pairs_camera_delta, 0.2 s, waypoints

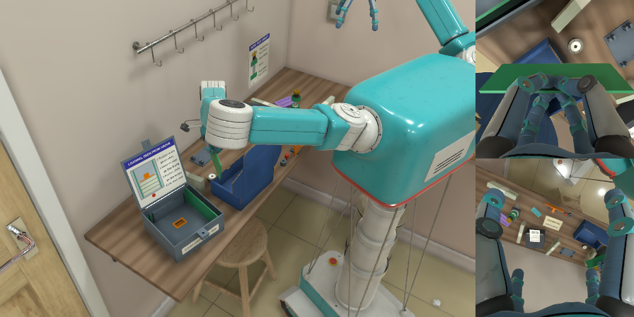R 354 -419 1190, 0 75 66, -82 38 -43, 126, tips 0 -73 123, 72 0 123, 0 72 123, -72 0 123. L -77 -30 1268, -3 73 69, -88 -34 32, 2, tips 0 7 122, 8 0 123, 0 -8 122, -8 0 123. Base. Camera 1011, 0 -75 -66

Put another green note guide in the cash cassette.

R: rotation rx=+0.1 ry=+0.0 rz=+0.0 | L: position x=-9 y=+9 z=-18 rotation rx=-0.5 ry=+9.8 rz=+9.3 grip=-2 thumb thumb_x=+0 thumb_y=-25 thumb_z=-20 index index_x=-36 index_y=+0 index_z=-35 middle middle_x=+0 middle_y=+34 middle_z=-34 ring ring_x=+36 ring_y=+0 ring_z=-33
